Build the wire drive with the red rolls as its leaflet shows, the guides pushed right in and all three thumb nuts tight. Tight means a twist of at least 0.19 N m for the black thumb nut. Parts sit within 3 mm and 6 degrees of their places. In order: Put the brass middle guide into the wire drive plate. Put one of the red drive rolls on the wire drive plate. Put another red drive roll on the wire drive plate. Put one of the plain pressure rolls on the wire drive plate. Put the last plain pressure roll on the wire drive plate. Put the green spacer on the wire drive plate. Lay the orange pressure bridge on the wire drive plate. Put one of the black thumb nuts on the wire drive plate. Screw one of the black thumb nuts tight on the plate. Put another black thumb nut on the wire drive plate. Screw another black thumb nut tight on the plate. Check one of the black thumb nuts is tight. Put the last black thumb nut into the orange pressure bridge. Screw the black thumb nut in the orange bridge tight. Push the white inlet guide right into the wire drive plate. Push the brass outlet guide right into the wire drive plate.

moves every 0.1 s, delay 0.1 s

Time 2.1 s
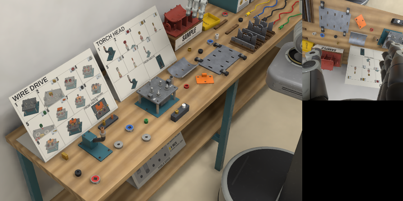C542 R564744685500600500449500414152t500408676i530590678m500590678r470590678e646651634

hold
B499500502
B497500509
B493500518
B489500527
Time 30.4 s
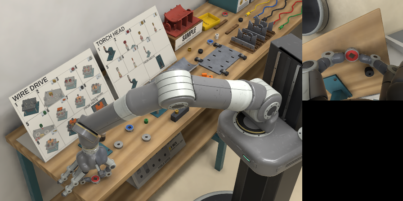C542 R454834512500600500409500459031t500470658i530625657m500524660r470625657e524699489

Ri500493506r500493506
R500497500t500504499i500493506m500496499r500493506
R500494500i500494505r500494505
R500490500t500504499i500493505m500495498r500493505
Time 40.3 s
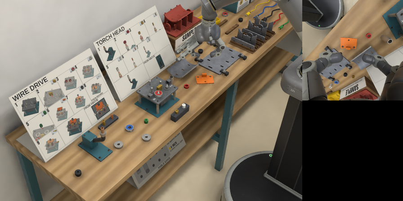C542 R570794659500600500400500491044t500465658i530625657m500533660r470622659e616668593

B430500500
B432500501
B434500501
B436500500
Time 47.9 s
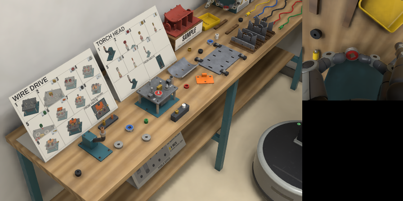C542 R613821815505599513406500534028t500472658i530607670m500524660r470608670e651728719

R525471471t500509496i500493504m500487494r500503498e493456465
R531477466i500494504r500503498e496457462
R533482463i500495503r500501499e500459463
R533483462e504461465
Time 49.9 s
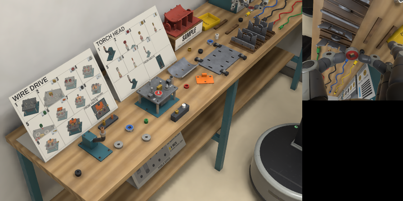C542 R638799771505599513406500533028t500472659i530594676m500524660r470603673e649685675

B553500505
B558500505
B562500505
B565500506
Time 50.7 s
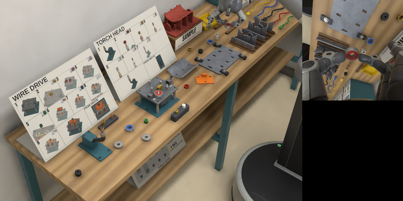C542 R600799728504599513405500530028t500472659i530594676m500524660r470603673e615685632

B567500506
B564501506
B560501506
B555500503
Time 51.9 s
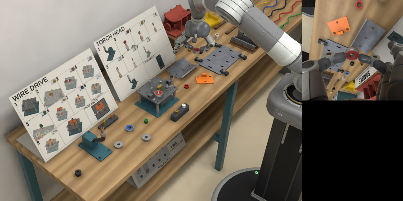C542 R559799675504599513404500527028t500472659i530594676m500524660r470603673e576685581

R500499500500499500500 B500500500
R495494493500491500500
R489490484500481500500
R485492476500470500500
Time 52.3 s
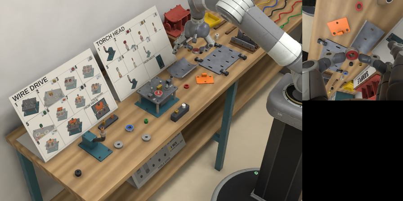C542 R558798674503599513402500521028t500472659i530594676m500524660r470603673e577684580

R481498469500461500500
R476500466500458500500
R476500466500457500500e519483497
R477501466500457500500e517486499
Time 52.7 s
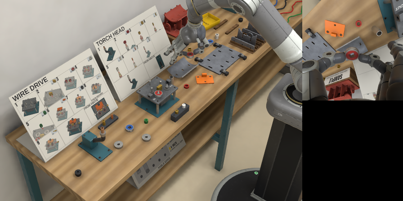C542 R549796661496599513406500467028t500472659i530594676m500524660r470603673e586674577

R477501466499457500500e516487503
R477500467499457500500e514490506
R476500467500456500500e511492506
R476501467500456500500e508495506
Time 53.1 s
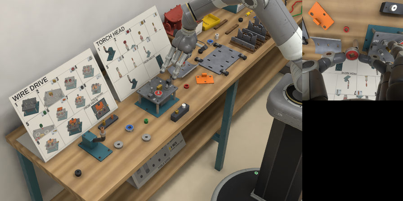C542 R539796646489599507447500415028t500472659i530594676m500524660r470603673e593668577

R476502467499457501500e504498507
R477506467499458501500e500502508
R479511470499461500500e495506510
R486519480499474500500e493508513
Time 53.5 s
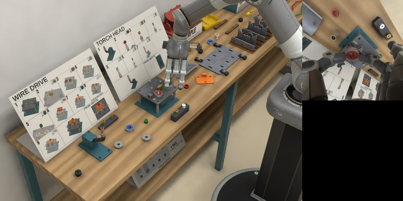C542 R528798631486599499512500401028t500472659i530594676m500524660r470603673e595667580

R493523491500488500500e493508515
R498514498
R500504499499500501500
hold
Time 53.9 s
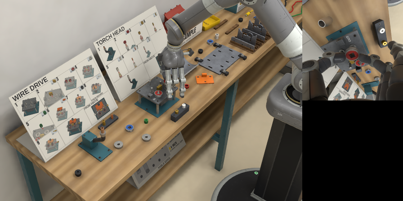C542 R524806625488599495537500407028t500472659i530594676m500524660r470603673e591671585

hold
R500500500500500500500
R500502499e501501504
R500505499e501502507
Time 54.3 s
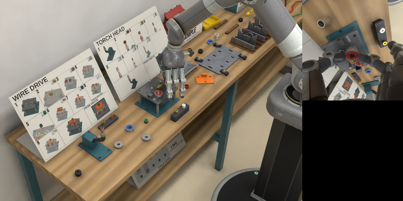C542 R524806625487599495536500407028t500472659i530594676m500524660r470603673e592671585

R500508500e499503508
R500510500e498503508
R500510500e498504507
R501509500e499504507
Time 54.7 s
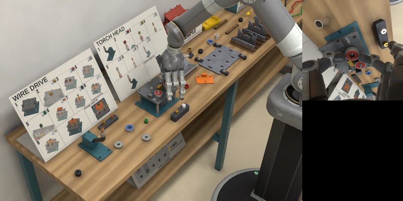C542 R524809625487599495536500407028t500472659i530594676m500524660r470603673e591672589

R500508500e499503507
R500505500
hold
hold
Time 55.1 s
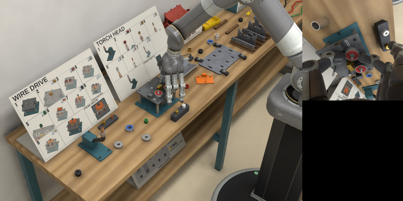C542 R524813625487599495536500407028t500472658i530594676m500524660r470603673e591673591

R500501500t500504498m500493498r500503498
Rt500501500m500499500r500501500
Rt500498500m500501500e502500504
Rt500497500m500503500
Rt500495500m500505500
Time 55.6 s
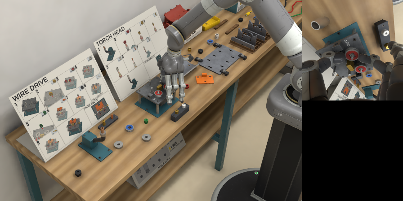C542 R524813625487599495536500407029t500471658i530594676m500524660r470603673e591673592

Rt500491501i500509496m500509500r500506496
Ri500519490m500507500r500513491
Rt500493501r500516488
Rt500495500i500519488m500501500r500512491
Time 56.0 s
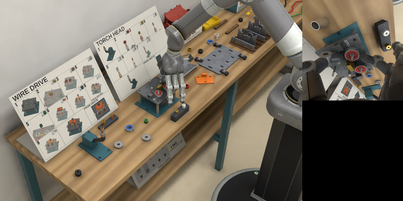C542 R524813625487599495537500407044t500464659i530606670m500532660r470611668e591673592

Ri500513491r500510492
Rt500499499i500510492r500506495
R500499500t500500499
R500492500t500501499i500502498r500501499e508496505
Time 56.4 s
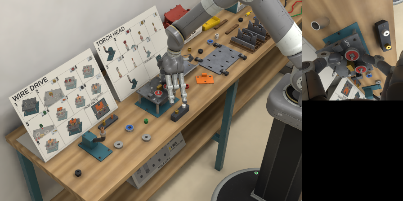C542 R524813625487599495537500407048t500461658i530622660m500533660r470623658e591673592

R500481500t500502499i500504496r500502498e516491508
R499470496500501500500t500503500e520486502
R495462486500503499500t500503500r500503497e518484489
R489467472501506498500i500503497e509487478
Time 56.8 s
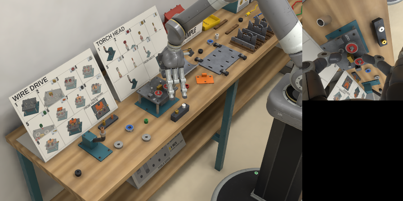C542 R524803624487599495535500406046t500463658i530621660m500533660r470622659e597670594

R483482459501510497500e497493472
R480497451501513497500
R479508448501513496500i500503497
R480516449500513496500
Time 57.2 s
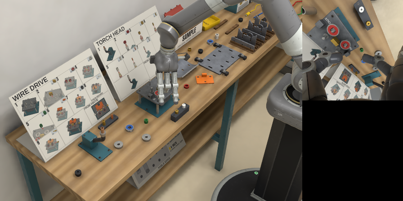C542 R517797605490600498520500402044t500465658i530620661m500533660r470622659e597666583

R481522452500513497500
R481526454500513497500i500503497
R482530456500513497500r500504496
R484532458500513497500i500503497
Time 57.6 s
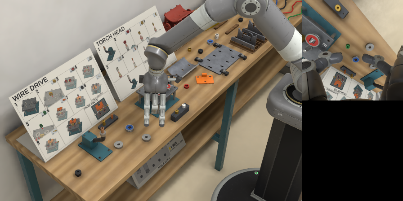C542 R508807584496600500499500400044t500465658i530619662m500533660r470622659e587673571

R485532461500512498500i500503497
R488529469499509498500i500503497
R492526480499506499500
R496519491i500505496
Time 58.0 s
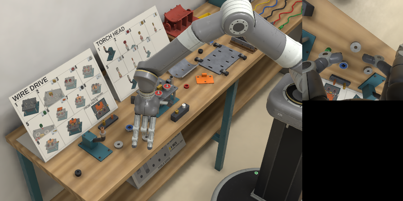C542 R503821569501600500483500402044t500465658i530616664m500533660r470622659e576684561

R499508498
hold
R501500500i500505496
R500500500500500500500i500505496
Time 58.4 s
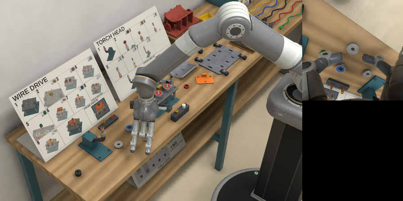C542 R502824567500600500481500402044t500465658i530620661m500533660r470622659e573687560

hold
hold
R500511500i500502498
R500522499
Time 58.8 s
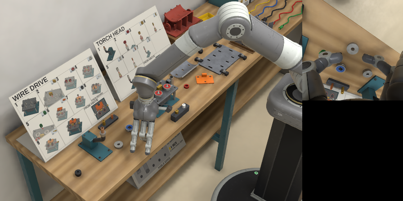C542 R502825567500600500481500402044t500465658i530623659m500533660r470622659e573687560

R500523499
R500516500
R500508501
R500502500
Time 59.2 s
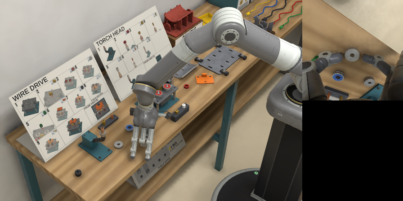C542 R502833567501600500481500402044t500465658i530623659m500533660r470622659e570692560

hold
hold
Rt500506500i500502498m500495500r500502498
Rt500507500
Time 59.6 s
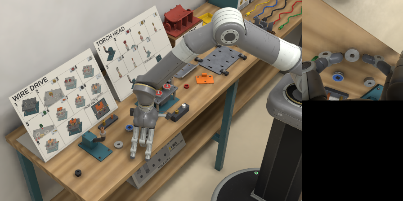C542 R502834567500600500481500402044t500465658i530623659m500532660r470622659e569693560

Rm500495500
Rt500504500m500495500r500503497
Rt500503500m500495500
Rm500495500
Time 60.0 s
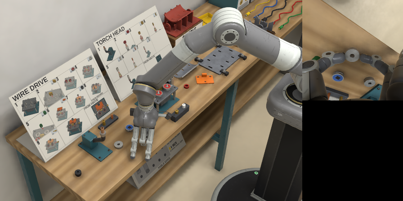C542 R502834567500600500481500402031t500471658i530622659m500526660r470621660e569693560

Rt500498500m500495500
Rt500501499i500502498m500496498r500503497
Ri500499501m500496497r500500499
Rt500503498i500498502m500497498r500499501
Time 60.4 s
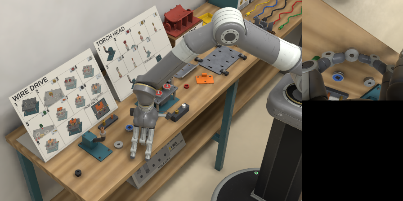C542 R502833567500600500481500402029t500471658i530622660m500523660r470620661e569693560

Rt500505498i500497502m500495498r500499500
R500497500i500496503m500494498r500499500
R500494500t500505498i500496503m500493498r500498501
R500490500t500506498i500493505m500492497r500492505
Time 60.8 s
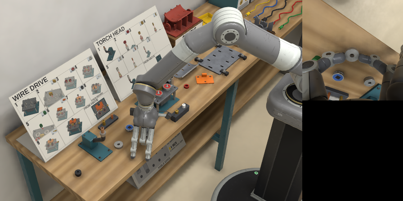C542 R502833567500600500481500402028t500472658i530618663m500523660r470616664e570692560

R500486500i500492506m500491497
R500483500t500507497i500492505m500490496r500492505
R501481501i500493504m500489495r500493504
R501479505500501500500t500508497i500495503m500488495r500493504
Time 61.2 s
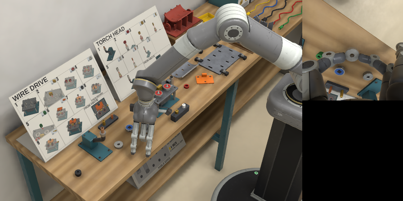C542 R502827567500600500481500402028t500472658i530609669m500523661r470608669e572689560

R501476512500502500500t500509496i500493504m500487494r500493504
R502473523500504500500i500492504r500494504
R504470533500505500500r500494503e512486510
R504469538500506499500i500494503r500494503
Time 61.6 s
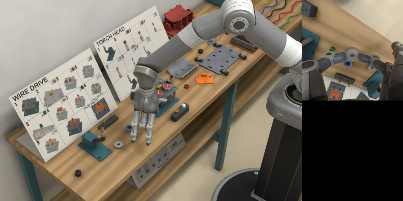C542 R503815575500600500477500403028t500472658i530600674m500523661r470601673e576683563

R504469540500507499500
R504473543500507500500
R505477546500506500500
R506483547500506499500i500498501r500498501
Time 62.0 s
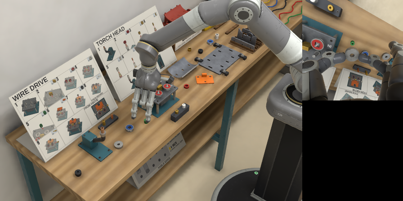C542 R504803593500600500467500405028t500472658i530596676m500523661r470596676e582677569

R505489548500507499500
R505499548500507500500
R505507544500506500500
R503516528
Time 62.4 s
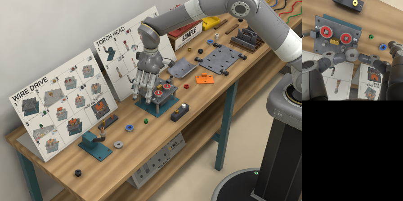C542 R507800614500600500458500409028t500472658i530595676m500523661r470595676e583678578

R501521512
R500515502
hold
R501499500
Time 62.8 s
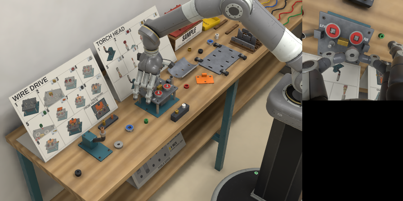C542 R507807620501600500457500410028t500472658i530595677m500523661r470594676e579682583

hold
hold
R500503500
R500507500
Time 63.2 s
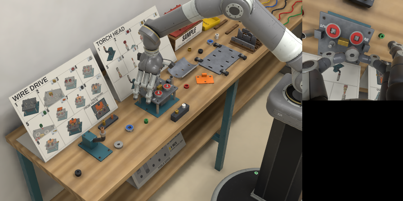C542 R507807620500600500457500410028t500472658i530595677m500523661r470594676e579682582

R500509500
R500509500
R501508500
R501507500
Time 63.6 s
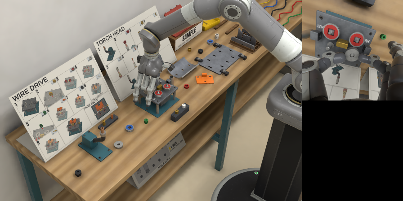C542 R507811620500600500457500410028t500472658i530595677m500523661r470594676e578683583

R501504500
R500501500
R500500500
hold
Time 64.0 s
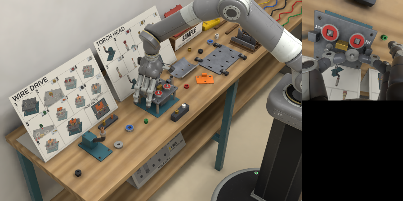C542 R507812620500600500457500410028t500472658i530595677m500523661r470594676e577684583

Rt500506497m500490496
Rt500502499m500496499
Rt500499500m500501500
Rt500498500m500502500
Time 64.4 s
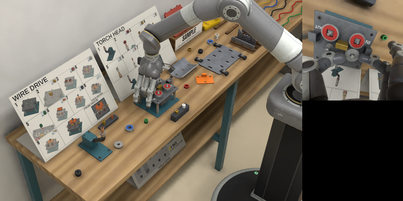C542 R507812620500600500457500410028t500472658i530595677m500523661r470594676e577684583

Rt500496500m500504500
Rt500495500m500506500
Rt500494500i500515492m500511500r500514492
R500499499i500520488m500512500r500520489
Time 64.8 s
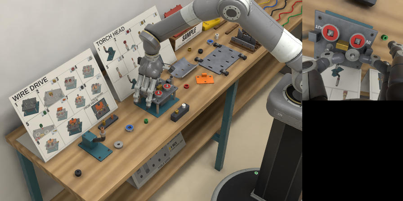C542 R507812620500600500457500410033t500468658i530595676m500525660r470595676e577684583

R500499499500501500500i500521487m500512501r500522487
Rt500499500i500516489m500509501r500517488
Ri500511491r500511491
Ri500507494r500507494
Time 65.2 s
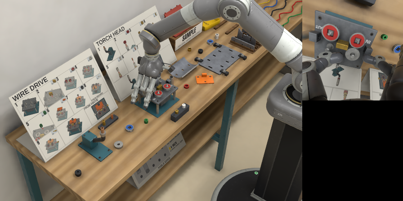C542 R507812620500600500456500410046t500465658i530620662m500535659r470619662e578684583

R500498499m500503501
R500488499i500505496m500502501r500502498
R500475497501499500500m500500501
R500465489501498501500m500496500
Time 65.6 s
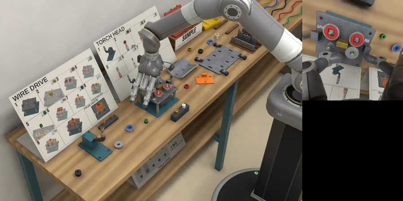C542 R507808620500600500456500410049t500465658i530622659m500538660r470624657e578683583

R498462477500496501500i500501499m500495500
R497473461500493501500
R496488449501490502500
R495499443501489502500
